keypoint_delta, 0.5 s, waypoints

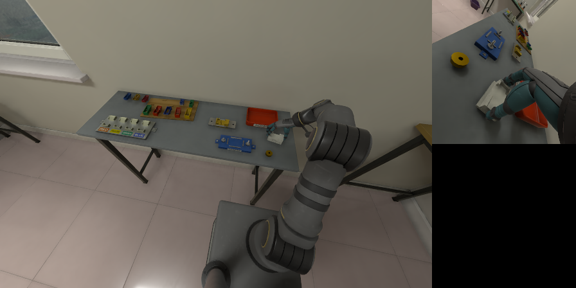R 295 544 449, 0 100 0, -91 0 42, 65, tips 13 -1 105, 20 79 107, 5 76 105. Base. Camera 577, 0 81 59, 100 0 0

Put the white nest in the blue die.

R491450499488499507514499493t499513501i500499501m500489499 B500500500
